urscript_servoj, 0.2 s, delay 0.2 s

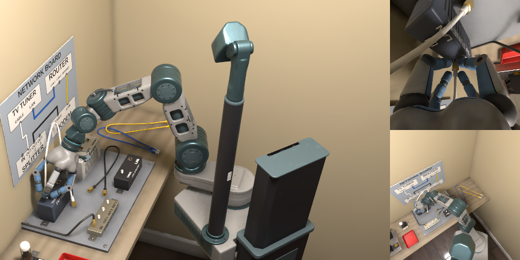R joints -40 -20 13 110 -25 26 -68, 306 576 117, -11 58 -81, -80 43 42, 26, tips 0 -23 157, 23 0 157, 0 23 157, -23 0 157. Torso joints 552. Base. Camera -909 912 1312, 64 -47 -61, -55 -83 7
servoj([-0.6907, -0.3563, 0.2311, 1.9165, -0.4420, 0.4461, -1.1868])
rq_move(213)
set_thumb([0.000, -0.023, 0.157])
set_index([0.023, 0.000, 0.157])
set_middle([0.000, 0.023, 0.157])
set_ring([-0.023, 0.000, 0.157])
set_torso([0.552])
set_base([0.000, 0.000, 0.0000])

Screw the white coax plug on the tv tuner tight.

servoj([-0.6986, -0.3577, 0.2216, 1.9294, -0.4200, 0.4350, -1.1686])
rq_move(229)
set_thumb([0.000, -0.017, 0.157])
set_index([0.019, 0.000, 0.157])
set_middle([0.000, 0.019, 0.157])
set_ring([-0.018, 0.000, 0.157])
set_base([0.000, 0.000, 0.0003])
